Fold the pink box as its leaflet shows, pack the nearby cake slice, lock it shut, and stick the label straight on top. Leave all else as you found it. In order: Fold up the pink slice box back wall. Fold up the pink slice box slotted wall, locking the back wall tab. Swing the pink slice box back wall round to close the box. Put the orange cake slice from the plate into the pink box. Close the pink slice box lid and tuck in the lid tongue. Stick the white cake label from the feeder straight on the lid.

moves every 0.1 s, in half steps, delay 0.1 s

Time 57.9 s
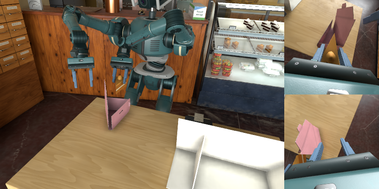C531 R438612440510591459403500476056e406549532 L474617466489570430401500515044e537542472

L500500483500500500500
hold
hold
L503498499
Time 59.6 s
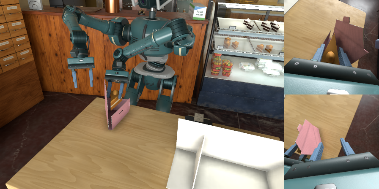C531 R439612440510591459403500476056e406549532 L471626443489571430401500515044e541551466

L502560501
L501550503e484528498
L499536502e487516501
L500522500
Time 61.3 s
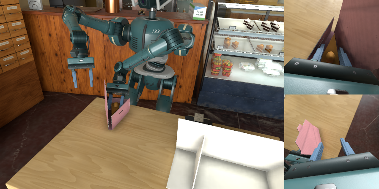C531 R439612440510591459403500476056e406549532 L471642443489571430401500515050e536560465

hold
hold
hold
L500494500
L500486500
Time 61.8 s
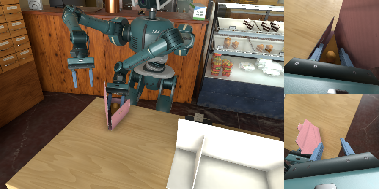C531 R439612440510591459403500476056e406549532 L471642443489571430401500515052e536560465

L501474503
L502466507
L500454517
L503446533
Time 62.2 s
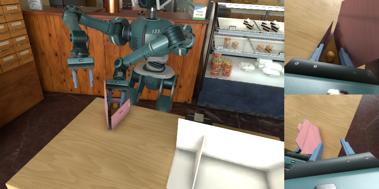C531 R439612440510591459403500476056e406549532 L471636445489571430401500516051e538557465

L504442557
L507448584e490456522
L506462577
L504482540
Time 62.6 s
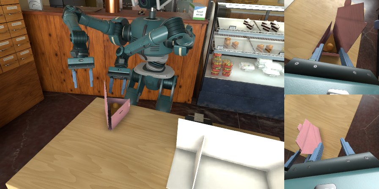C531 R439611440510591459403500476056e406549532 L473625458489570430401500516051e538549468

hold
L500502500
hold
hold
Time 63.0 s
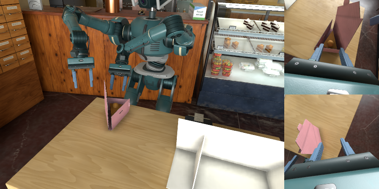C531 R439612440510591459403500476056e406548532 L473624461489570430401500515051e537547469

R500500500500500500494 L516494487507518488505
L532488471513540475500
L548484456516560468500
L557484449517572466500
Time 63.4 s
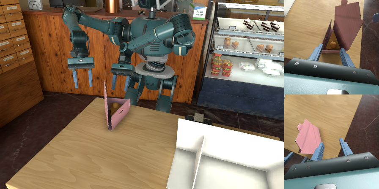C531 R439612440510591459403500476050e406548532 L477622457485576437406510534056e544545467

L559486445515578471500e637490487
L556486446510578478500e632500495
L551490448505574487500e621514500
L546494451503570492500
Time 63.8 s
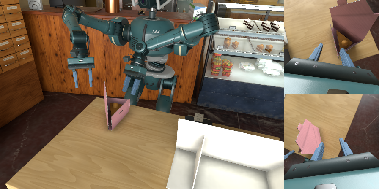C531 R439612440510591459403500476050e406549532 L489619446471585456441521578056e571543464

L544496450501568496500
L537496452499566502500
L533498452496564505500
L530502454495564509500e560576499
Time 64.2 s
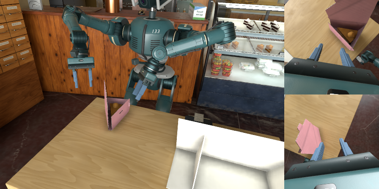C531 R439612440510591459403500476050e406549532 L498618435455586475485520597056e592550464

L526504452493566512500e547598494
L527508450492566516500e532602495
L522508453493564519500e509594493
L513510458492562521500
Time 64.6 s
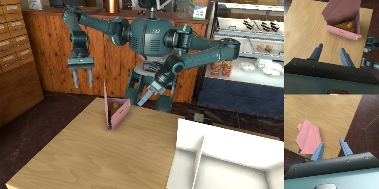C531 R439612440510591459403500476050e406549532 L503619425440580497528525593056e602568464

L507508470493546519500
L501504485496522511500
hold
hold
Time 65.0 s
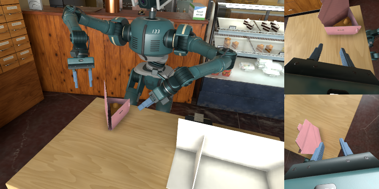C531 R439612440510591459403500476050e406549532 L504620420433573511548531582056e600579462

hold
R529498491 L500500500
R559496485
R579500489500498500500
R584508499e538482471 L497502501
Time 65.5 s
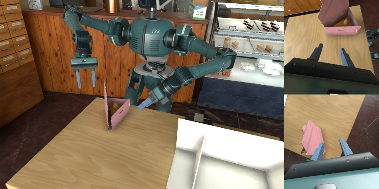C531 R444611438511591459403500476050e408548529 L504620420433573511548531582056e600579462

R579520510 L485508507
R571528516 L470516512501500503500
R560540518 L460520515503500503500
R552552515 L455522518505502504500
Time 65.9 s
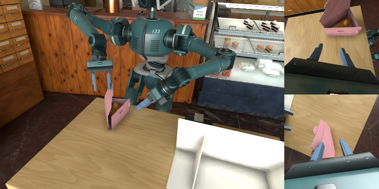C531 R461615440511590459403500475050e416545524 L501622421432573511548532582056e598580461

R545564512 L458520516502500505500
R535566509 L465518515502500505500
R521558508 L479510509
R509546503501500498500 L490504503
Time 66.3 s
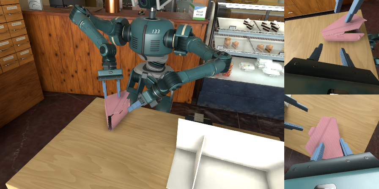C531 R471627442511590459403500475050e420547519 L493626425430570513547531583056e594583460

R504534501501500496500
R500522500502500494500
R500512500
hold
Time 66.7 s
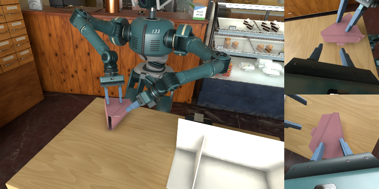C531 R472633443513590459403502475050e421551517 L492626425430570514547531583056e593583459

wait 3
L501502498
hold
L499502497
hold
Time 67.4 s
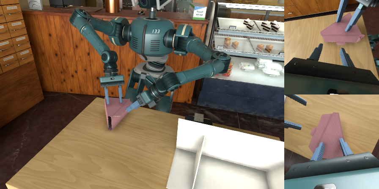C531 R472633443513590459403502475050e421551517 L492626425430570513547531583056e593583459

hold
R500510500 L472512513
R500508500 L446526525500502500500
L451544522
L476554508
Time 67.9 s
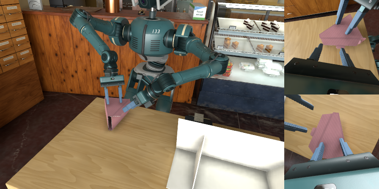C531 R472633443513590459403502475050e421551517 L486629428430570514548531582056e590584458

L490562505
L493562502500498500500
L493548502497490503500
L488522504495484509500
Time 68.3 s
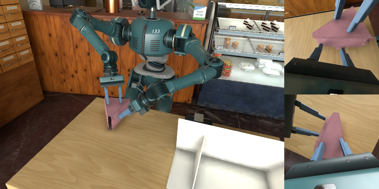C531 R472633443513590459403503475050e421551517 L483641429430570514548531582056e586590458

L492504505499484519500
L494496504506488530500
L497492501513492535500
L500490500515496535500
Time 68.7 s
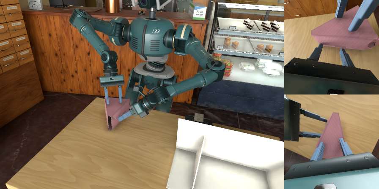C531 R472633443513590459403503475050e421551517 L481643430420560506534536587057e591595461

L501492498515500535500
L501496498515504535500
L498500499515506533500
L498500499515506529500
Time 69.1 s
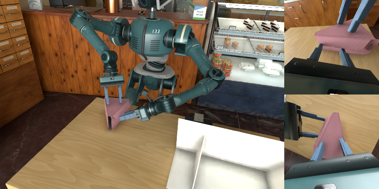C531 R472633443513590459403503475050e420551517 L481641430408537511524534591057e594608466

L498500499510504519500
hold
hold
hold
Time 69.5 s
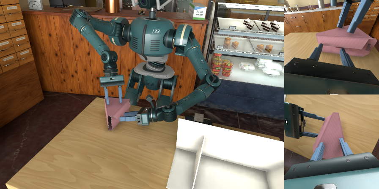C531 R472633443513590459403503475050e421551517 L481641430404522516522531593057e592615469

hold
hold
hold
L492500504
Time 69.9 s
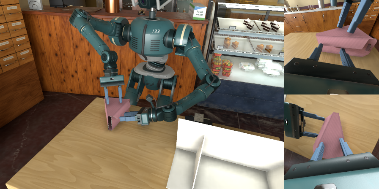C531 R472633443513590459403503475050e421551517 L481641430404522516522531592057e592615469

L487500506501502503500e491498497
L485500507502504505500
L488500504502506505500
L490502503501508503500
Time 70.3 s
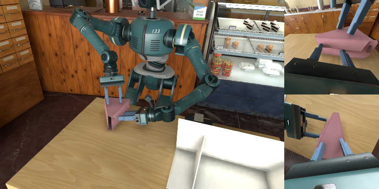C531 R472633443513590459403503475050e421551517 L479641431404520517523531592057e590615468

L493500502502510501500
L493500502500512500500
L493498502500514500500
L493498502500514500500
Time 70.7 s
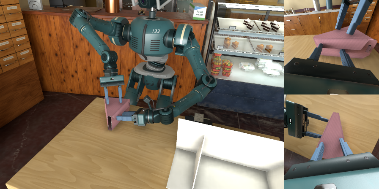C531 R472633443513590459403502475050e421551517 L478641431405519524529531590057e587616467

L496498500500512500500
L497504501498508495500
L500508504497506490500
L509512516497506490500
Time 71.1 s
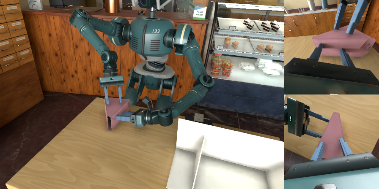C531 R472633442513590459403502475050e421551517 L478641431407522530536532588057e583614466

L519514530498510493500
L520514537500512496500
L517510536499514497500
L507506526500514500500
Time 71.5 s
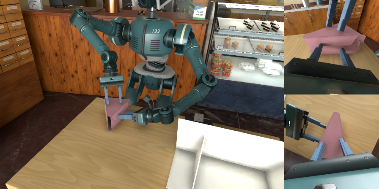C531 R472633442513590459403502475050e421551517 L481643437410526536543531585057e586614466

L501502513500510500500
L509498503498504495500
L525494494494498487500
L535490487493494485500
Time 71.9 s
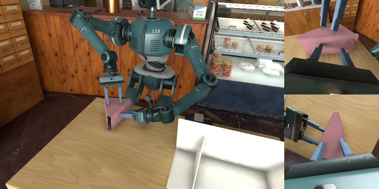C531 R472633442513590459403502475050e421551517 L483643440413527540548531582056e587613466

L535490485493492485500
R501508503 L522494491
hold
L501502498500500500500
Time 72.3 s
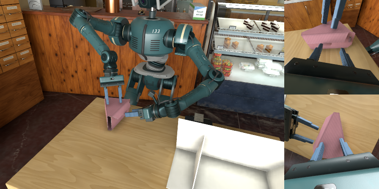C531 R472633443513590459403502475050e420551517 L489641438414537535547531583056e594608466

hold
L498500495499498497500
L485502471491496479500
L473502447480490463500
L466502453474486454500
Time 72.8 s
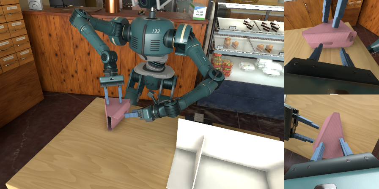C531 R472633443513590459403502475050e420551517 L488642435416543533548530583056e592606465

L472508477474484456500e472430473
L479508494477480475500e493448485
L484508503486478497500
L492502505499482519500
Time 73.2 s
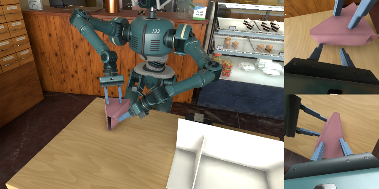C531 R472633443513590459403503475050e420551517 L482643429429569513546532583057e586593459

L494496504508488531500
L499492502513494535500
L500492500515498535500
L503494499517500536500
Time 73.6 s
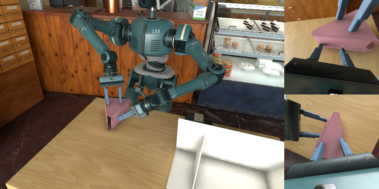C531 R472633443513590459403502475050e420551517 L481642430417555508532536588056e592599462

L501496498517502534500
L498498499515504533500
L498500499512506530500
L498502499508504518500
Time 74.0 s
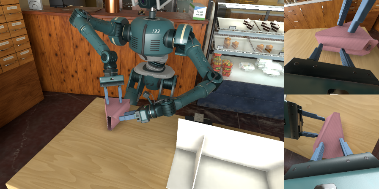C531 R472633443513590459403502475050e420551517 L481641430406531514524532592057e592612467

hold
hold
L500500500500500500500
hold
